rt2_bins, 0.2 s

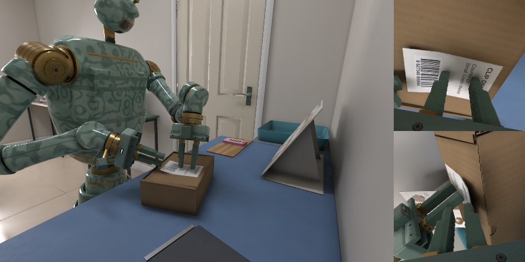R 416 -151 104, 86 39 -32, -34 -3 -94, 14. L 492 -119 90, 5 -30 -95, 99 14 1, 28. Base. Camera 735 -601 328, -39 89 -24, 91 41 2

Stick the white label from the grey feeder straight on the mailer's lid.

0 135 102 137 128 128 128 201 127 128 130 128 128 128 191 128 128 128
